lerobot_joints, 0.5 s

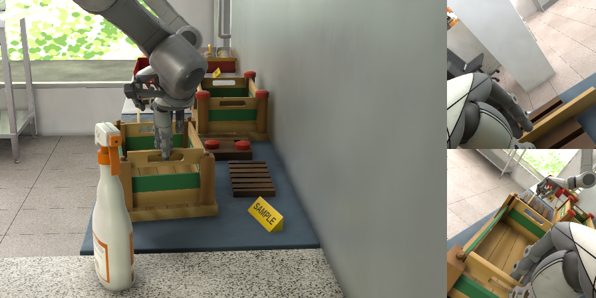R joints 37 79 -72 121 102 -30 -58, 428 -290 943, 1 8 -100, 9 99 8, 2, tips 17 41 134, 26 59 135, 8 59 135, -11 46 60. L joints 63 45 -105 62 -68 84 15, 485 315 874, -7 1 -100, 99 -13 -7, 13, tips 16 -36 134, 25 -65 135, 7 -65 135, -11 -43 71. Torso joints 909. Base. Camera 229 -1400 1336, 26 91 -33, 96 -27 1
{"right_j1.pos": 36.6, "right_j2.pos": 78.6, "right_j3.pos": -72.4, "right_j4.pos": 120.8, "right_j5.pos": 102.3, "right_j6.pos": -30.2, "right_j7.pos": -57.6, "right_grip.pos": 2, "right_thumb_x.pos": 17.0, "right_thumb_y.pos": 40.8, "right_thumb_z.pos": 134.0, "right_index_x.pos": 26.0, "right_index_y.pos": 58.8, "right_index_z.pos": 135.5, "right_middle_x.pos": 7.6, "right_middle_y.pos": 59.4, "right_middle_z.pos": 134.9, "right_ring_x.pos": -10.7, "right_ring_y.pos": 46.3, "right_ring_z.pos": 60.2, "left_j1.pos": 62.8, "left_j2.pos": 44.9, "left_j3.pos": -105.4, "left_j4.pos": 61.6, "left_j5.pos": -67.9, "left_j6.pos": 83.9, "left_j7.pos": 14.8, "left_grip.pos": 13, "left_thumb_x.pos": 16.1, "left_thumb_y.pos": -35.7, "left_thumb_z.pos": 134.1, "left_index_x.pos": 25.3, "left_index_y.pos": -64.9, "left_index_z.pos": 135.4, "left_middle_x.pos": 7.1, "left_middle_y.pos": -65.1, "left_middle_z.pos": 135.1, "left_ring_x.pos": -10.7, "left_ring_y.pos": -43.4, "left_ring_z.pos": 71.3, "t1.pos": 909.4, "forward.pos": 0.0, "left.pos": 0.0, "turn_left.pos": 0.0}

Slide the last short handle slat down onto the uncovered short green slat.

{"right_j1.pos": 34.7, "right_j2.pos": 76.6, "right_j3.pos": -72.4, "right_j4.pos": 118.4, "right_j5.pos": 102.3, "right_j6.pos": -29.1, "right_j7.pos": -60.2, "right_grip.pos": 0, "right_thumb_x.pos": 17.0, "right_thumb_y.pos": 49.8, "right_thumb_z.pos": 131.0, "right_index_x.pos": 25.0, "right_index_y.pos": 53.9, "right_index_z.pos": 133.5, "right_middle_x.pos": 6.6, "right_middle_y.pos": 55.4, "right_middle_z.pos": 132.9, "right_ring_x.pos": -10.7, "right_ring_y.pos": 45.9, "right_ring_z.pos": 60.3, "left_j1.pos": 60.4, "left_j2.pos": 45.9, "left_j3.pos": -105.9, "left_j4.pos": 65.0, "left_j5.pos": -69.9, "left_j6.pos": 80.2, "left_j7.pos": 16.4, "left_grip.pos": 12, "left_thumb_x.pos": 16.3, "left_thumb_y.pos": -35.6, "left_thumb_z.pos": 134.1, "left_index_x.pos": 25.3, "left_index_y.pos": -65.0, "left_index_z.pos": 135.4, "left_middle_x.pos": 7.1, "left_middle_y.pos": -64.4, "left_middle_z.pos": 135.1, "left_ring_x.pos": -10.6, "left_ring_y.pos": -43.4, "left_ring_z.pos": 71.4, "t1.pos": 909.4, "forward.pos": 0.0, "left.pos": 0.0, "turn_left.pos": 0.0}
